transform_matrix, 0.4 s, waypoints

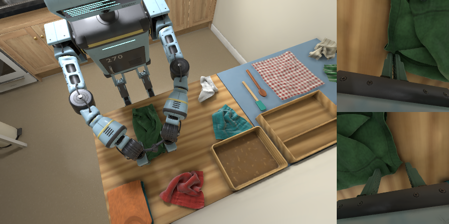R 650 -77 818, 2 13 -99, 100 -1 2, 56. L 641 49 817, 3 -14 -99, -100 -1 -3, 4. Base. Camera 888 6 1704, -45 13 -88, 37 93 -5
right matrix: 0.004 1.000 0.016 0.650 0.991 -0.006 0.131 -0.077 0.131 0.015 -0.991 0.818; gripper: 0.056
left matrix: 0.002 -1.000 0.031 0.641 -0.990 -0.006 -0.140 0.049 0.140 -0.030 -0.990 0.817; gripper: 0.004
base: 0.000 0.000 0.000

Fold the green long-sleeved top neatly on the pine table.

right matrix: 0.004 1.000 0.016 0.645 0.991 -0.006 0.130 -0.077 0.130 0.016 -0.991 0.818; gripper: 0.032
left matrix: 0.003 -1.000 0.029 0.640 -0.990 -0.007 -0.139 0.049 0.139 -0.028 -0.990 0.814; gripper: 0.006
